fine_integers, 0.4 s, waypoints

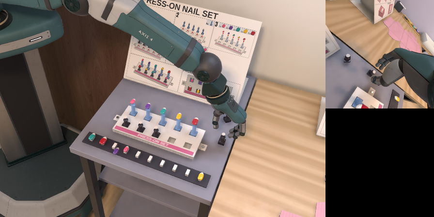R 625 488 53, -17 -8 -98, 79 58 -18, 33, tips 15 23 124, 24 70 125, 7 71 125. Base. Camera 1100 -26 828, -59 37 -72, 51 86 2
62471,48834,5274,-13720,-26924,2246,3268,1482,2277,12423,2377,7009,12542,665,7080,12549,0,0,0

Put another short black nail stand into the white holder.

62539,48921,5050,-13734,-26962,2138,3281,1494,2282,12424,2380,7002,12544,662,7082,12545,35,1,0
